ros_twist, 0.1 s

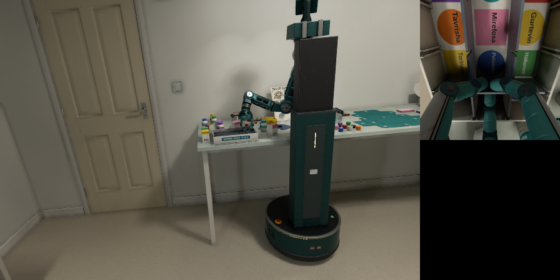R 88 372 895, 1 0 -100, 87 -49 1, 8, tips 0 -13 152, 8 5 150, -13 7 153. Base. Camera -1547 612 1396, 95 1 -31, -2 -100 -9

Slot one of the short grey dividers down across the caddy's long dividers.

twist: {linear: {x: -0.002, y: -0.001, z: 0.108}, angular: {x: -0.04, y: 0.02, z: -0.07}}
gripper: {position: 0.017}
thumb: {thumb_x: 0.000, thumb_y: 0.000, thumb_z: 0.000}
index: {index_x: 0.000, index_y: 0.000, index_z: 0.000}
middle: {middle_x: 0.000, middle_y: 0.000, middle_z: 0.000}
cmd_vel: {linear: {x: 0.000, y: 0.000}, angular: {z: 0.00}}
